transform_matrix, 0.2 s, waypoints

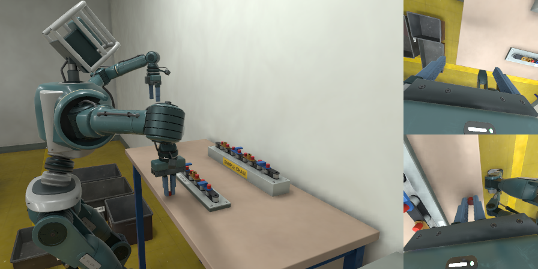R 295 -230 872, 1 0 -100, -100 -6 -1, 13. L 421 364 1130, 0 0 -100, 0 -100 0, 110. Base. Camera 2 -1126 1316, 41 88 -25, 91 -42 0
right matrix: 0.064 -0.998 0.008 0.295 -0.998 -0.064 0.002 -0.230 -0.001 -0.008 -1.000 0.872; gripper: 0.013
left matrix: 1.000 0.002 0.000 0.421 0.002 -1.000 -0.001 0.364 0.000 0.001 -1.000 1.130; gripper: 0.110
base: 0.000 0.000 0.000

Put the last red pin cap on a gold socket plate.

right matrix: 0.055 -0.998 0.004 0.301 -0.998 -0.055 -0.006 -0.216 0.006 -0.003 -1.000 0.905; gripper: 0.000
left matrix: 1.000 0.001 0.000 0.421 0.001 -1.000 -0.002 0.365 0.000 0.002 -1.000 1.130
